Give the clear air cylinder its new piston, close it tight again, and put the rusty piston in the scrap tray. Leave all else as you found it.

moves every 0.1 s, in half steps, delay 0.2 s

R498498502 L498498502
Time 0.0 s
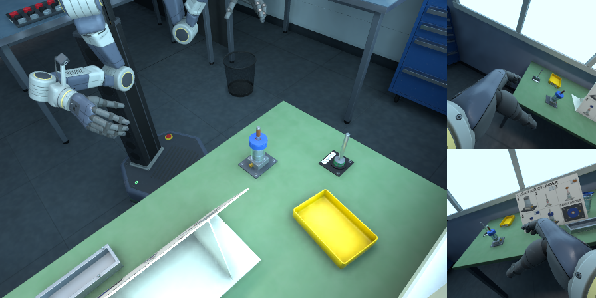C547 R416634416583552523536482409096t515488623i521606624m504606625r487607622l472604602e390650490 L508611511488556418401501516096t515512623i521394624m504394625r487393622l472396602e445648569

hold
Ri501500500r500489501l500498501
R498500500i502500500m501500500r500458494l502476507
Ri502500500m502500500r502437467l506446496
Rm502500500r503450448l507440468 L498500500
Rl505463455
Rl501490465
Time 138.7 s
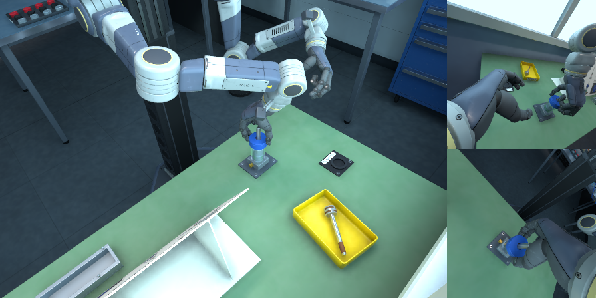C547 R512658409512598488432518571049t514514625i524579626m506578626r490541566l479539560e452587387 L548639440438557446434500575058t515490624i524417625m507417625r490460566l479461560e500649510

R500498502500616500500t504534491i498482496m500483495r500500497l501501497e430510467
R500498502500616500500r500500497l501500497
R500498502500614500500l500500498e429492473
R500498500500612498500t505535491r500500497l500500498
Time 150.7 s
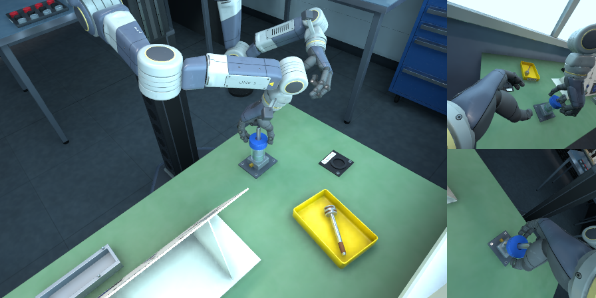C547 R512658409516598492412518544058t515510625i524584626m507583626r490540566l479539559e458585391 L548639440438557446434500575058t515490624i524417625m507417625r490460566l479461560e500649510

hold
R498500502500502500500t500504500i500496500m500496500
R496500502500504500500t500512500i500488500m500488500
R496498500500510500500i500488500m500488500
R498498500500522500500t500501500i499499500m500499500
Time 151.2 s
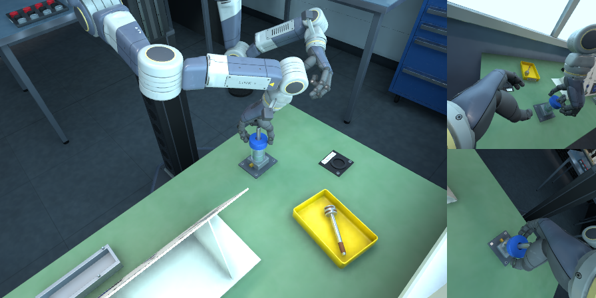C547 R512658409515599492412517545054t515512625i524581626m507581626r490540566l479539559e458585391 L548639440438557446434500575058t515490624i524417625m507417625r490460566l479461560e500649510

R500500502500554498500t502513498i499496499m499496498r500500498l500500499e483508488
R500500502500586498500t504526495i498490498m499490496r500500497l500500497
R500498502500600500500t504534491i498484497m499485495r500500497l501500497e453516473
R500498502500604500500r500500497
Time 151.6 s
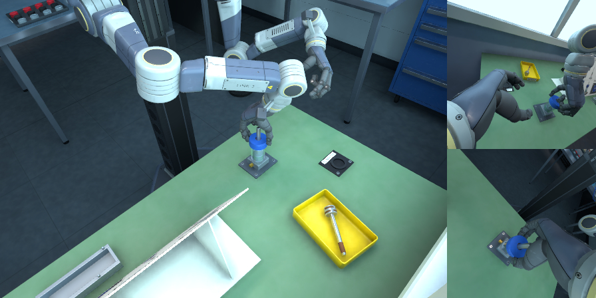C547 R512658409513598488430518569049t514514625i524578626m506577626r490540565l478540559e453588388 L548639440438557445434500575058t515490624i524417625m507417625r490460566l479461560e500649510

R498498504500604500500t504534490i498482496m500483495r500500497l501501498e439512470
R498498504500602500500t504534491r500500497l500500498
R500498502500602498500r500500497l500500498e437502474
R500498502500602498500r500501497l500500498
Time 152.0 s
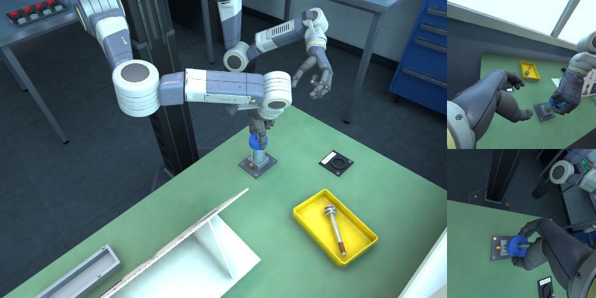C547 R512658409500598483499517598047t514515624i523577625m506576625r490540561l479540555e440590382 L548639440438557446434500575058t515490624i524417625m507417625r490460566l479461560e500649510

R498498502500600498500e444484479
R498498502500598500500i499483497r500501498l500501498
R498498502500592500500
R498498502500586500500
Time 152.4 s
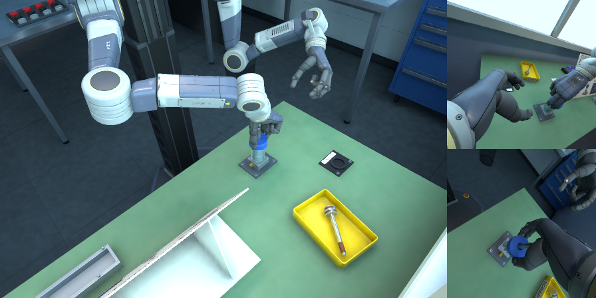C547 R513658408488599488568517571047t513515624i523577625m506576625r490541558l479540553e428587377 L548639440438557446434500575058t515490624i524417625m507417625r490460566l479461560e500649510

R498498502500584500500t506535491r499501499l500501499e490492497
R498498504498584500500e490540505
R498498504498578500500e491574513
R498498504500550500500t507535491r500502499
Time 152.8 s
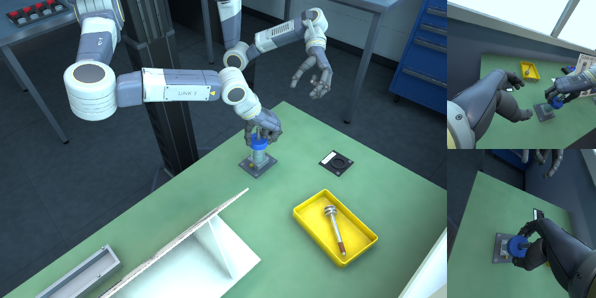C547 R513658408483599498597517514047t513515624i524577625m506576625r490541557l478541551e424588377 L548639440438557446434500575058t515490624i524417625m507417625r490460566l479461560e500649510

hold
Re504506502
hold
Rt507535490
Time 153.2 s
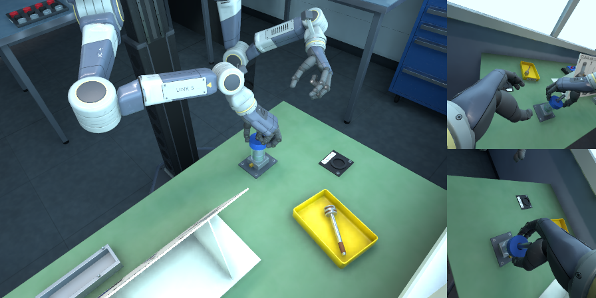C547 R512658408484599504597517484047t513515624i524577625m506576625r490543556l478542551e424595378 L548639440438557446434500575058t515490624i524417625m507417625r490460566l479461560e500649510

R499498506498502500500
R499498506498518500500
R501498506500534502500
R501498506500540502500
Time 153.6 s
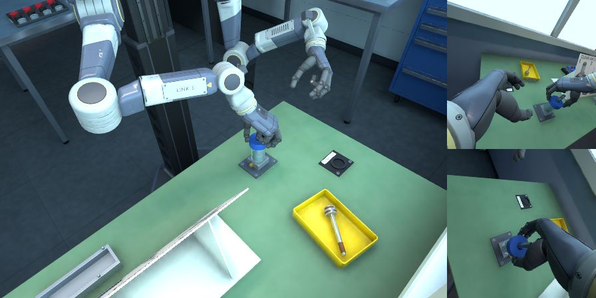C547 R512658408484599504597517481047t514515624i524577625m506576625r490543556l478542551e424595378 L548639440438557446434500575058t515490624i524417625m507417625r490460566l479461560e500649510

R501498506500542500500
R501498506500542500500
R501498506500544502500e527506507
R501498506498544502500
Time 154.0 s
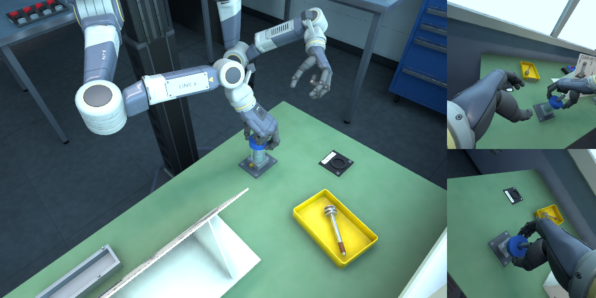C547 R512658408486599509586517452047t513515624i524577625m506576625r490543556l478542551e427599380 L548639440438557446434500575058t515490624i524417625m507417625r490460566l479461560e500649510

R501498506498542502500
R500498504500542500500
R500498504500544500500t509535490i497482496e529508513
R500498504500544502500
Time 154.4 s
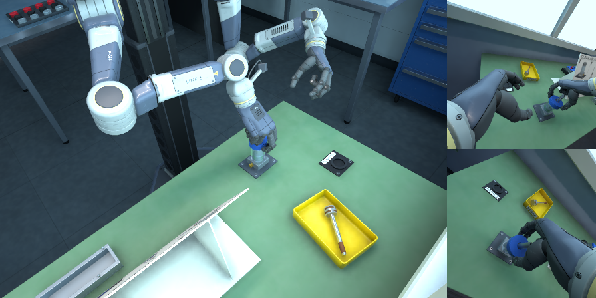C547 R512658408489599513566517427047t513515624i524577625m506576625r490543556l478542551e432601382 L548639440438557446434500575058t515490624i524417625m507417625r490460566l479461560e500649510

R500498504500540502500
R500498504500526502500
hold
hold
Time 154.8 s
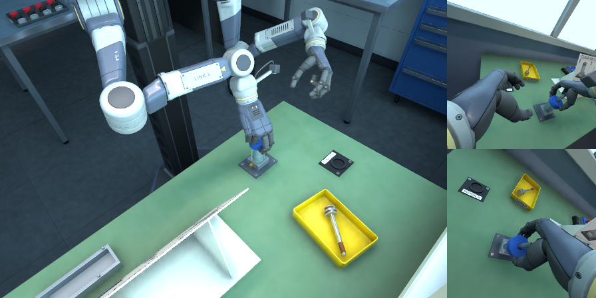C547 R512658408494599516541517411046t512515624i524577625m506576625r490543556l478542551e436603384 L548639440438557446434500575058t515490624i524417625m507417625r490460566l479461560e500649510

R500498504500512500500
R500498504500524500500t512535490
R500498504500528502500e523502510
R500498502500528502500
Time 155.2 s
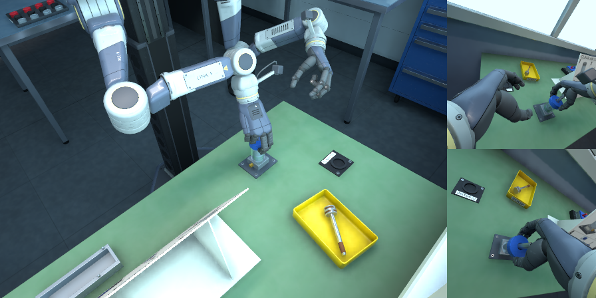C547 R512658408495599516535517408046t511515624i524577625m506577625r490543556l478542551e438604385 L548639440438557446434500575058t515490624i524417625m507417625r490460566l479461560e500649510

R500498502500522502500
R498498502500514502500
R496498502502512500500
R496498502502512500500
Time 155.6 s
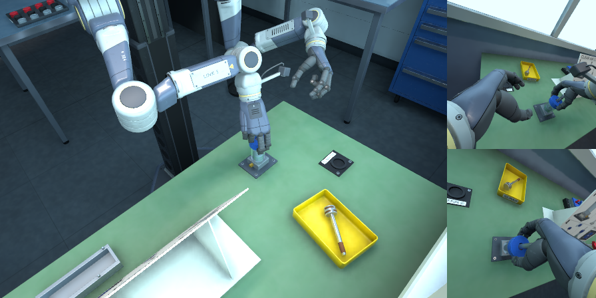C547 R512658408497599517519517403047t514515624i524576625m506577625r490543556l478542551e441604386 L548639440438557446434500575058t515490624i524417625m507417625r490460566l479461560e500649510

R496498500500512502500
R496498500500512502500
R496498500502512502500
R494498501502512502500
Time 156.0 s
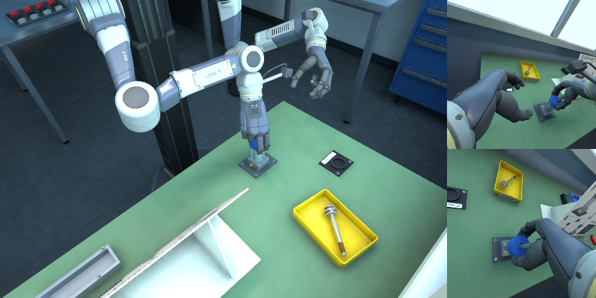C547 R513658408498599517512517402047t514515624i525576625m507578625r490543556l478542551e442605387 L548639440438557446434500575058t515490624i524417625m507417625r490460566l479461560e500649510

R494498501500512500500
R494498501500512500500
R494498501502514502500t511535490
R496498500500498500500
